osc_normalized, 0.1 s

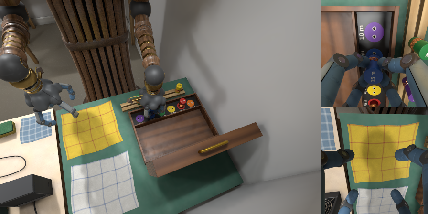R 361 -237 201, 0 14 -99, 70 70 10, 111, tips 0 -65 179, 65 0 179, 0 66 179, -65 0 179. L 432 159 96, 0 1 -100, -70 -71 -1, 25, tips 0 22 178, 25 -1 179, 0 -23 178, -20 0 178. Camera 839 -25 922, -43 25 -87, 35 93 9

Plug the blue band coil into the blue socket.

[0.000, 0.000, 0.000, 0.000, 0.000, 0.000, -0.14, 0.000, 0.000, 0.000, 0.000, 0.000, 0.000, 0.000, 0.000, 0.000, 0.000, 0.000, 0.000, 0.000, -0.003, -0.015, 0.000, 0.000, 0.000, 0.90, 0.000, 0.000, 0.000, 0.000, 0.000, 0.000, 0.000, 0.000, 0.000, 0.000, 0.000, 0.000]
